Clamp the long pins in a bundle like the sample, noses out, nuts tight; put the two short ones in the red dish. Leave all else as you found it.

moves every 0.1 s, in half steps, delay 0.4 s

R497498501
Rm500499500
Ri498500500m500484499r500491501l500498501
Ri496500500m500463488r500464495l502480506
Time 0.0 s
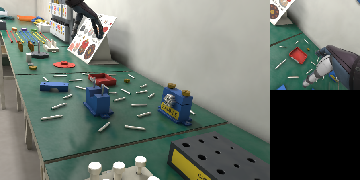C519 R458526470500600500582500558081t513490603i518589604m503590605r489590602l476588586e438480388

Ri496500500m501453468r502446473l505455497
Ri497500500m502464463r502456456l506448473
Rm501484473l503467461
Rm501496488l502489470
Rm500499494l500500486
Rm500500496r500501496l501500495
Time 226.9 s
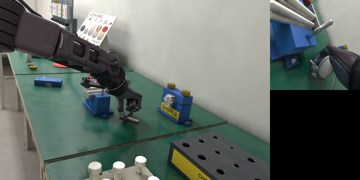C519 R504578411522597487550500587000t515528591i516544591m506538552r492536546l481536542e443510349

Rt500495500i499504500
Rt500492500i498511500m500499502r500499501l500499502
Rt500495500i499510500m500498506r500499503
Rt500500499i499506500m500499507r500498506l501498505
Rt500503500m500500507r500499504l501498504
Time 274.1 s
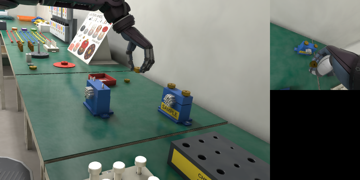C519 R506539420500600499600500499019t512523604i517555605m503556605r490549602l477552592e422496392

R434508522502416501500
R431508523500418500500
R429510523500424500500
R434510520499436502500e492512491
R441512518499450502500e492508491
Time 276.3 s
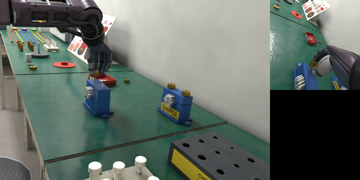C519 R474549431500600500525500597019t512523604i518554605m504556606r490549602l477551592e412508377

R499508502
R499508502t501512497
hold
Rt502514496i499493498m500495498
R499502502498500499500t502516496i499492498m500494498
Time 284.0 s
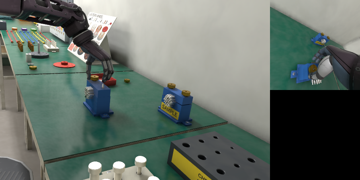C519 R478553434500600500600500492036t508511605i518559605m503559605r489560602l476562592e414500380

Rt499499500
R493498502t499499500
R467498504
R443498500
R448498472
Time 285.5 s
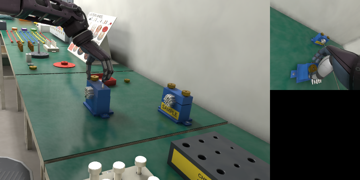C519 R477553434500600500600500492034t508512605i518559606m503559605r489560602l476562592e414500380

R545500473t499499500i499495499m499492499
R546500526i499494499m500498500e535490535
R521500562i499498500
R480498561t504505500
R450498530t508511500
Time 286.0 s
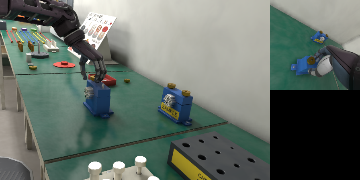C519 R473553427500600500600500492029t513519605i518562606m504561605r489560602l476562592e409501375

R451500475t503505500
R476498439t501501500
R515500442t500499500
R543502472m499492498e506498506
R544500525m499498500e536490537
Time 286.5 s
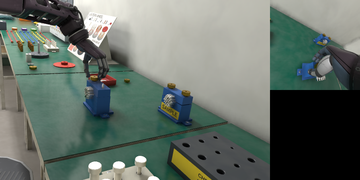C519 R472553436501600500600499492028t513519605i517559606m504561606r489564603l476562592e414500380

R521498564
R480498561m500501500
R451498532t508511500
R451500475t502505500
R474498439t500501500
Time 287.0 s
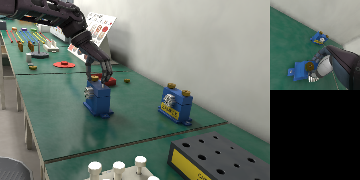C519 R477553430500600500600500491035t506512605i517559606m503559605r489560602l476562592e412500378

R513500441m500495499
R543500472i499495499m500492499e506498506
R546500526i500495499m500497500e536490537
R523500565m500499500e540488543
R480498561i501500500m500501500
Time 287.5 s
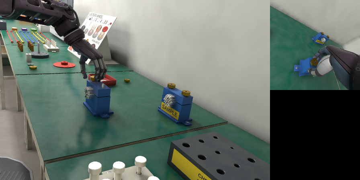C519 R472553430501600500600499492032t513520605i518566606m503563606r489560602l476562592e410501376

R450498530t508511499i500501500
R451500475t503505499
R474498439t501501500
R515500444
R545500473i499495499m499492498
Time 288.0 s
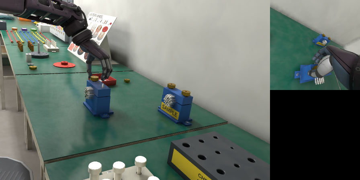C519 R475553436500600500600500492030t511517605i518559605m504559605r489560602l476562592e415499381

R546500526i499495499e535492535
R521500562m500499500e542486546
R478498560
R451498534t512510500
R451500477t504506499m500501500
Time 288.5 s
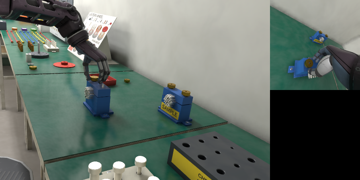C519 R476553427500600500600500491029t512518605i518560605m503559605r489560602l476562592e410501376

R476498439t500501500i500501501
R513500441m499495499
R544500468i499497500m499491498
R545500524i499495499m500497499e536492537
R527500564
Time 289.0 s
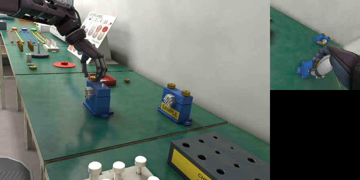C519 R471553433501600500600499492030t514520604i518559605m504567607r489563603l476562592e412499379

R509498560i500499500m500501501
Rt512510500m500501501
Rt506508499i500501500
Rt501502500
Rt499500500
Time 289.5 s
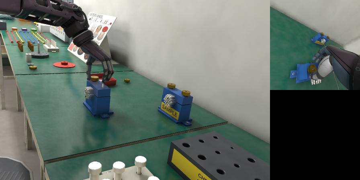C519 R478553433500600500600500492036t506510605i517559605m503559605r489560602l476562592e414500380

hold
R499496504t499494500i500506500m500506500r500506500l500506500
R500486506t499493500i500507500m500507500r500507500l500507500
R502476513
R510474539500494500500
R519482570500488500500t500498500
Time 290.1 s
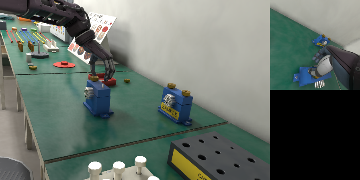C519 R479553436500600500600500491028t513519604i518560605m503560606r489560602l476562592e416499383

R529498603500480500500e546490570
R535512622500470500500
R538518631500464500500
R538520631501460498500
R536522630501460498500
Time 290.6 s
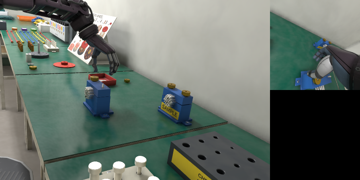C519 R481549443500600500600500495041t512513604i518567605m503567606r489567602l476569592e419497388

R536522630501460498500e533526608
R536520626501462498500e527528615
R534518619501466498500e518534616
R529518601501474498500e509536606
R522518579501484498500e501532591
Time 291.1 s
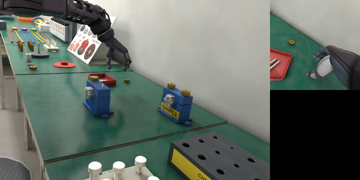C519 R490553474500600500597500525042t512512605i518567605m503567606r489567602l476569592e431501411

R514514551501490498500e496522562
R508512528
R503508511
R500506506
hold
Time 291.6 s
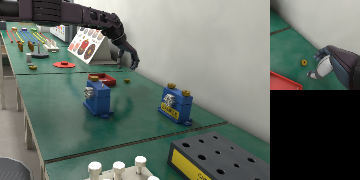C519 R498558501500600500587501548042t512512605i518567605m503567606r489567602l476569592e435508438

hold
hold
R497518501t500501500m500499500r500498500l500498500
R497536501t501507500i500497500m500498500
R497552501t500501500i500499500m500499500r500499500
